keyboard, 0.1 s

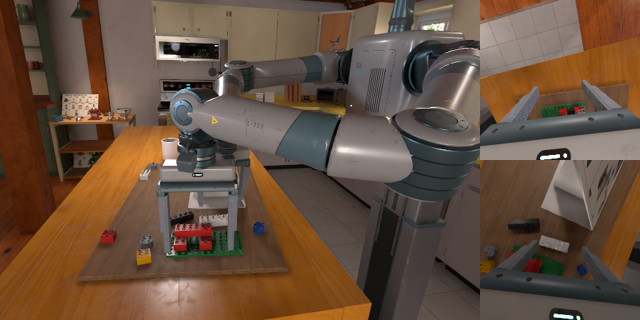R -45 373 750, -7 98 21, 94 -1 35, 112. L -70 334 472, 0 100 -2, -100 0 -10, 109. Base. Camera 1430, 1 32 95, 100 -3 0

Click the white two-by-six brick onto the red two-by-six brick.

R> a2 f4 s1 e1 L> f4 s2
